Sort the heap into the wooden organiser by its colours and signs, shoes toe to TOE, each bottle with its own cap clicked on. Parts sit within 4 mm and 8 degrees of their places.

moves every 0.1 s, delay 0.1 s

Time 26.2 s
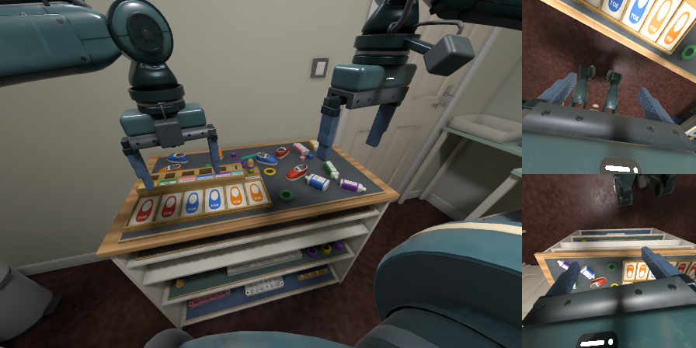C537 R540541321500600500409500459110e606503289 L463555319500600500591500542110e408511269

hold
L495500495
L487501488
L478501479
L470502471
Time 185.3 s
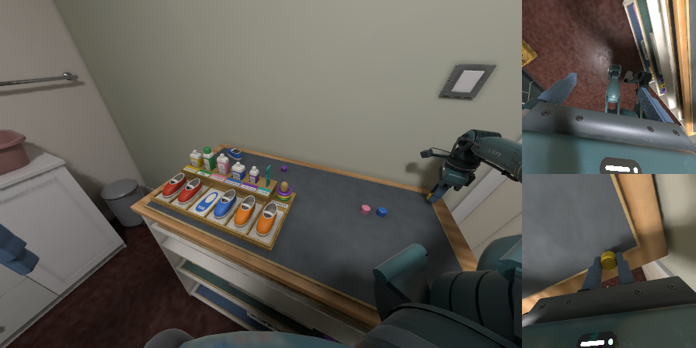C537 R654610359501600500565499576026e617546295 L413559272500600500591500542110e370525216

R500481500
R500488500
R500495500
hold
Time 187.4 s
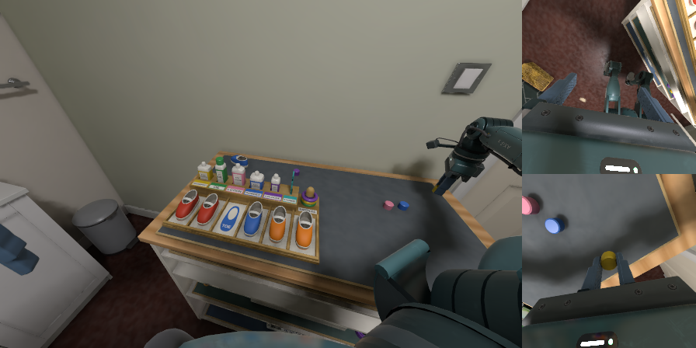C537 R654603359501600500565500576026e620546294 L413559272500600500591500542110e373525214

B532537474
B532536475
B530534476
B528532478
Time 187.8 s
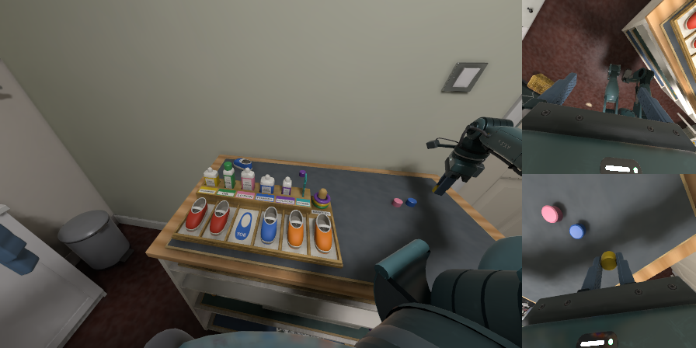C537 R654603359501600500565500576026e620546294 L413559272500600500591500542110e372525214

B526530479
B523527481
B520524483
B517520486
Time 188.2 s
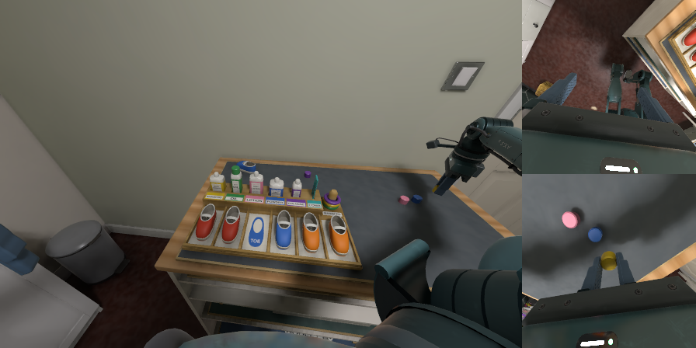C537 R654603359501600500565500576026e619546294 L413559272501600500591500542110e372525214

B514517489
B511512492
B507508494
B503504497
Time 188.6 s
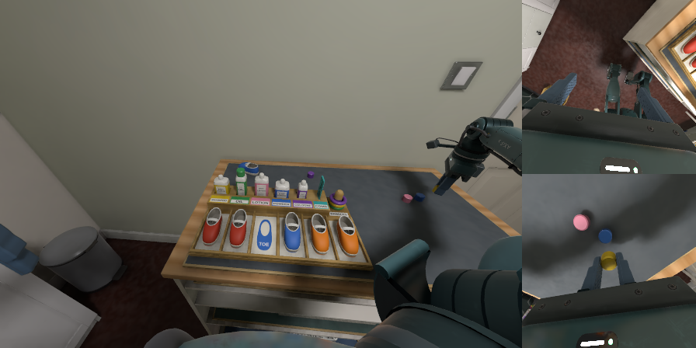C537 R654603359501600500565500576026e618546293 L413559272501600500591500542110e371525215

hold
hold
hold
hold
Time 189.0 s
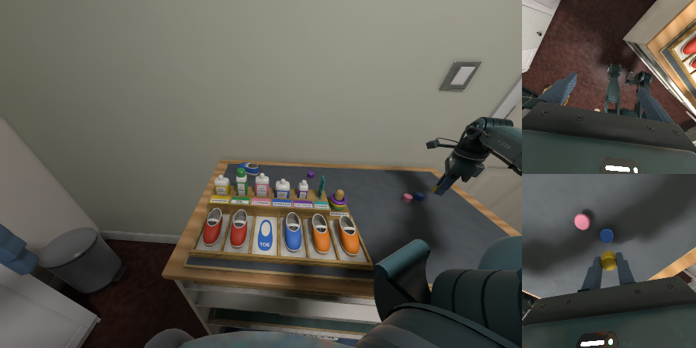C537 R654603359501600500565500576026e618546293 L413559272500600500591500542110e370525216

hold
R489496502
R475492504
R459491506
R448492507500499500500
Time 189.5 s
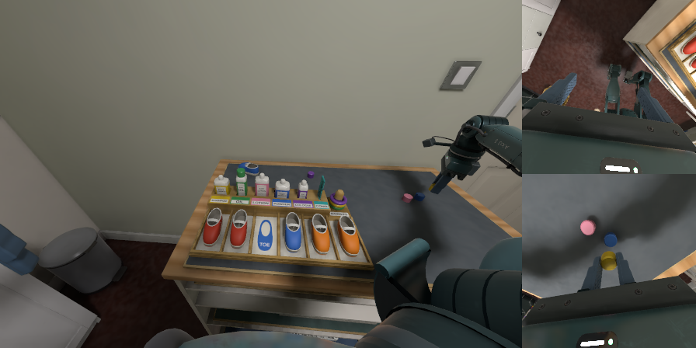C537 R649602360501600500565500576026e619547291 L413559272500600500591500542110e370525216

R440493508
R437493509500499501500
R435494509
R435494509500499501500
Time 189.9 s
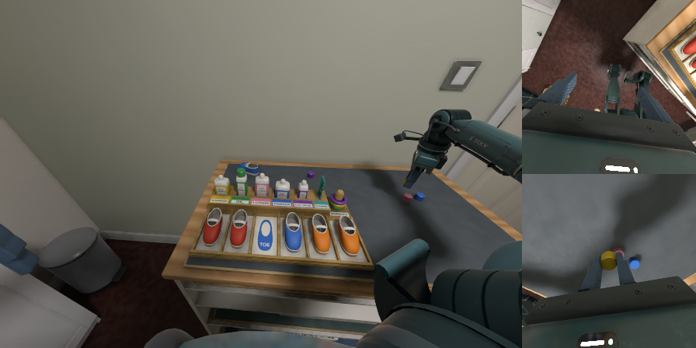C537 R624599365501600501564499577026e619548290 L413559272500600500591500542110e370525216

R435494509
R435493509500499501500
R436494509
R436494509500499500500e481482525
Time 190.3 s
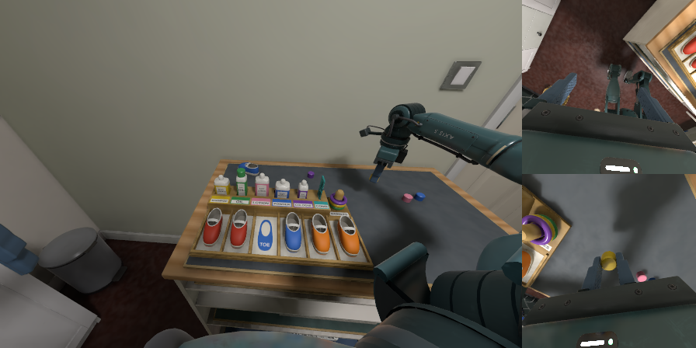C537 R597596369501600501563499578026e616544296 L413559272500600500591500542110e370525216

R436493508e478479527
R436491509500499500500
R436493508500498501500
R436494508
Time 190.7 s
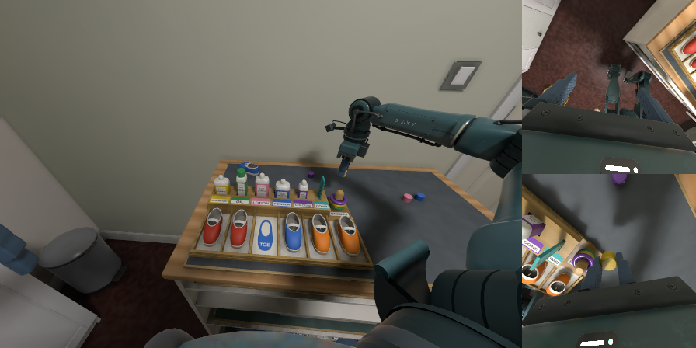C537 R570593374501600501562498578026e607536308 L413559272500600500591500542110e370525216

R436493508
R435492508500499500500
R436492507e455487525
R436492507500499501500e453486521
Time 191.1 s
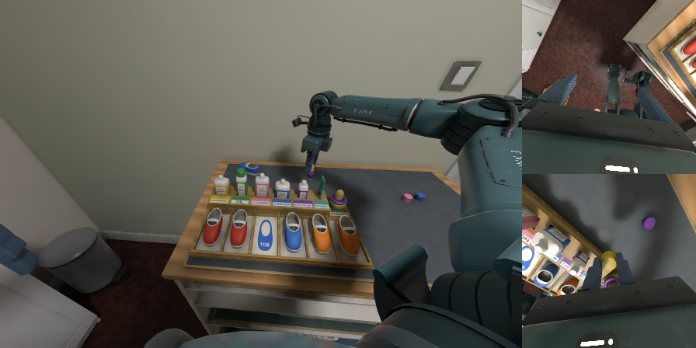C537 R542590378501600501561498579026e591530321 L413559272500600500591500542110e370525216

R437492506
R436492505500499500500
R436492504
R436492503501499500500
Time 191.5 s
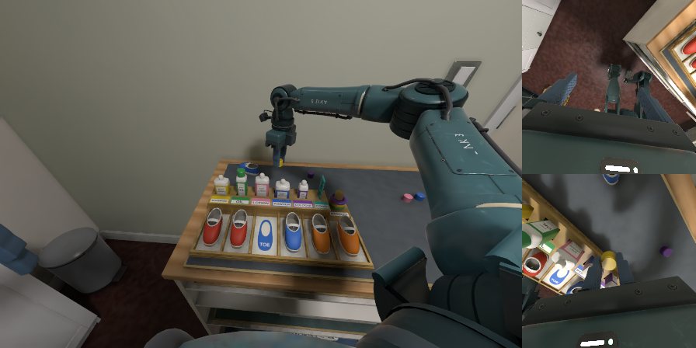C537 R515586381501600501560499580026e569526330 L413559272500600500591500542110e370525216

R435492501
R436492497501499501500
R439495488
R444498479500499500500
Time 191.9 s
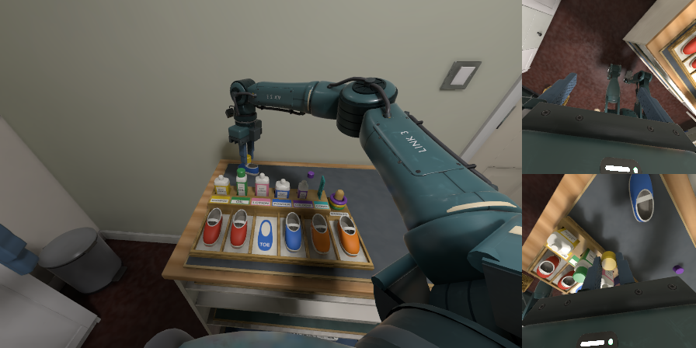C537 R487583382501600502559498581026e544526332 L413559272500600500591500542110e370525216

R462503471500499500500
R480506467
R494505475e509492500
R499503485
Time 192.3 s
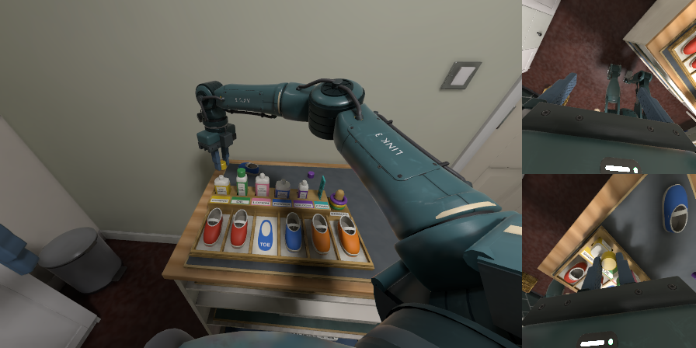C537 R470584371500600503558498582026e534525331 L413559272500600500591500542110e370525216

R500502493
hold
hold
hold
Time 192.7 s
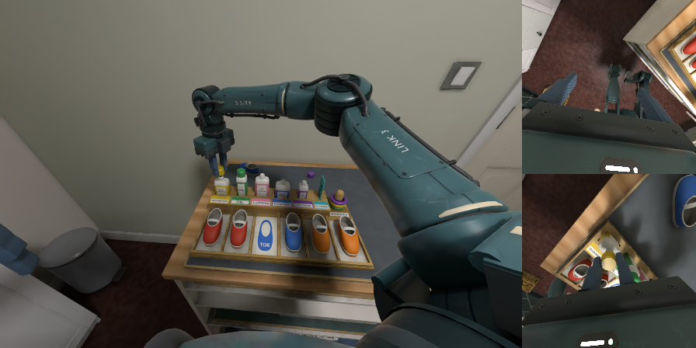C537 R469585367500600502558498582026e535524331 L413559272500600500591500542110e370525216

R500503501
R500507502
R499508501
R499506501
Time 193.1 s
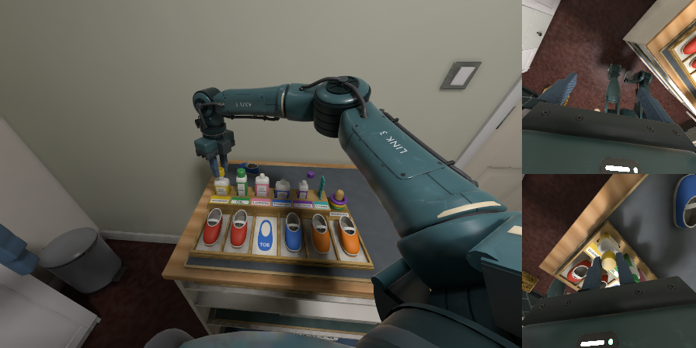C537 R469587367500600502558498582026e535525331 L413559272500600500591500542110e370525216

R500505500
R500505500
R500506500
R500506500
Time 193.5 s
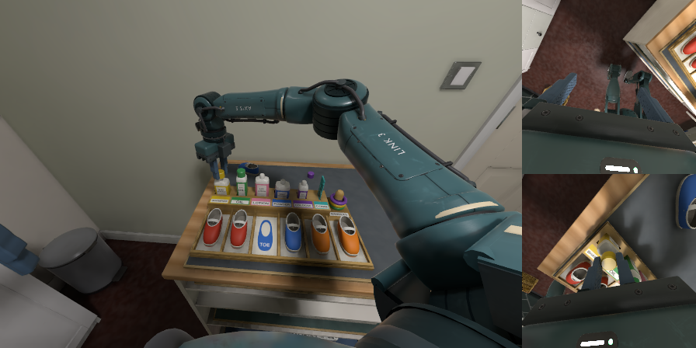C537 R469589368500600502558498582026e535526331 L413559272500600500591500542110e370525216

R500505500
R500504500
R500503500
hold
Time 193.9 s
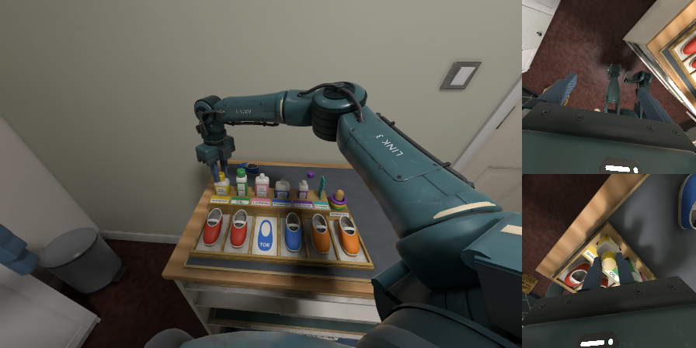C537 R469591367500600502558498582026e535527331 L413559272500600500591500542110e370525216

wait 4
R501500500
hold
hold
hold
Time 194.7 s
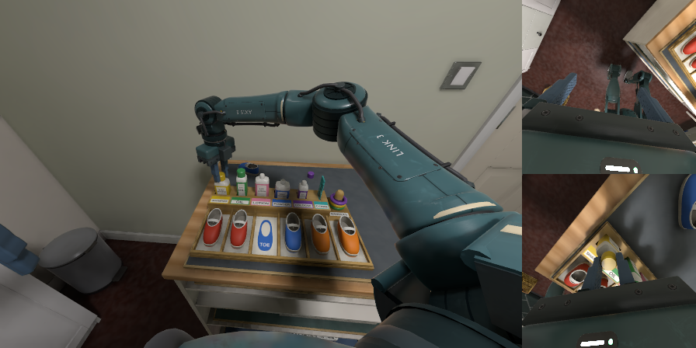C537 R469591368500600502558498582026e535527331 L413559272500600500591500542110e370525216

R500503499
R501507499
R501512499
R501516499500500500500
R501520499
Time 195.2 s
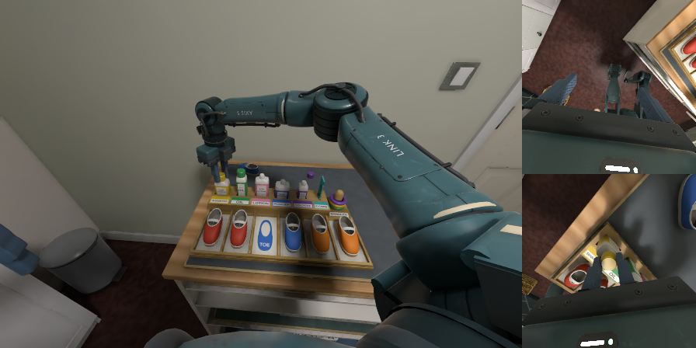C537 R469592368499600503558498582026e536527332 L413559273500600500591500542110e370525216

R501522499
R501522499
R501520499
R501513499
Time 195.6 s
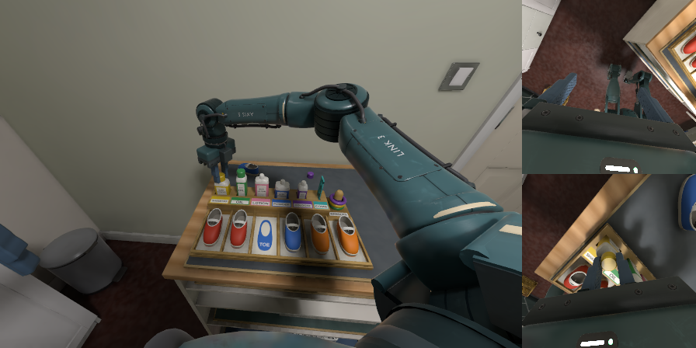C536 R469592368498600505558497581026e536528333 L413559273500600500591500542110e370525216

R502505498
R501498498
R501493498
R501491499
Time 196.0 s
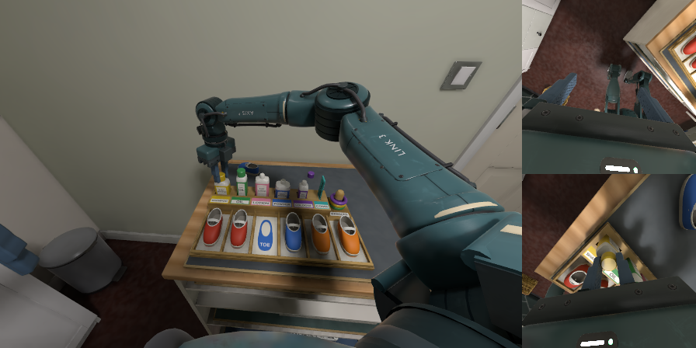C537 R469592367499600503558498582026e537527332 L413559272500600500591500542110e370525216

R501493499
hold
hold
hold
R500503500499499499500
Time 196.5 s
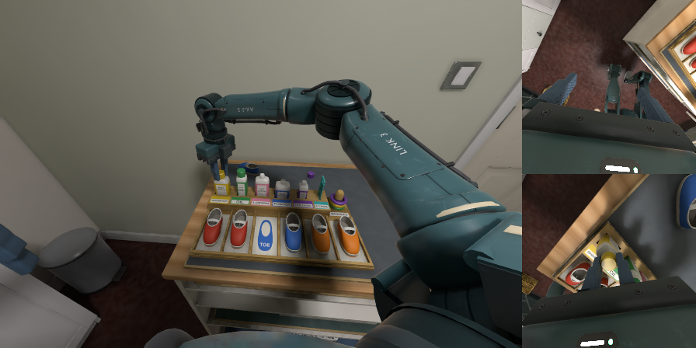C537 R469589367499600503558498582026e536526331 L413559272500600500591500542110e370525216

R500506501499499499511
R500505500500499499500
hold
R500500500500500500500
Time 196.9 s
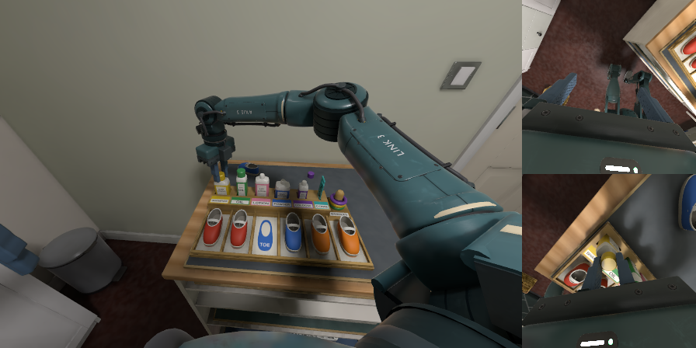C537 R469591367500600503557498582026e536527331 L413559272500600500591500542110e370525216

hold
hold
hold
hold
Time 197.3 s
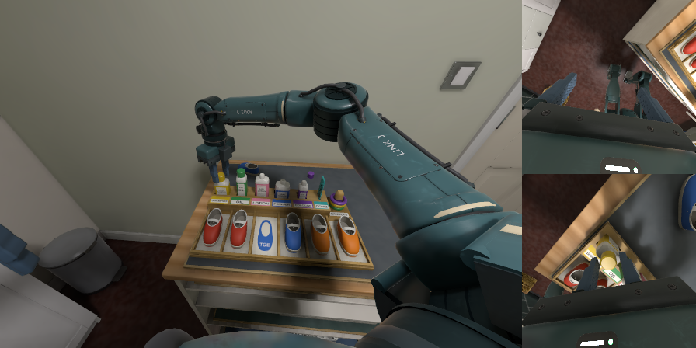C537 R469591367500600503557498582037e536527332 L413559272500600500591500542110e370525216

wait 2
R502485500
R506471500
R522465500
R540468500500500500506
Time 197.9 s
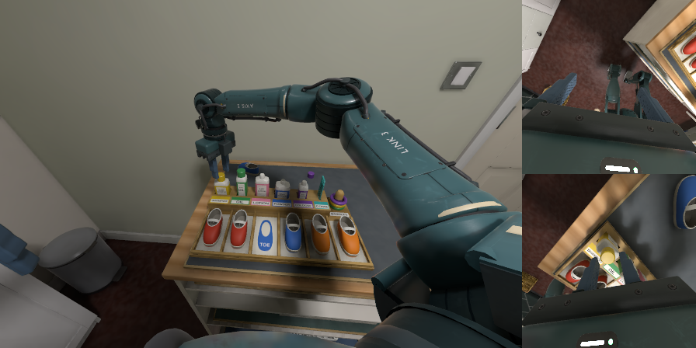C537 R470585367499600503557498582037e537524331 L413559272500600500591500542110e370525216

R554475501e551484497
R559483500e555489494
R561489500e556495492
R562492500
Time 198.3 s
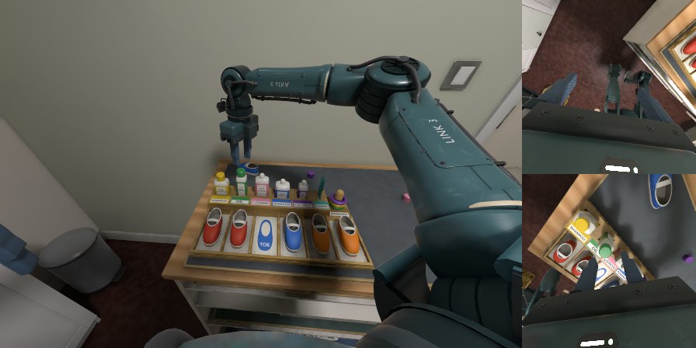C537 R491574367499600503557498582043e557518329 L413558272501600500591500542110e370525216

R563494501
R563496501
R562497500
R562498500
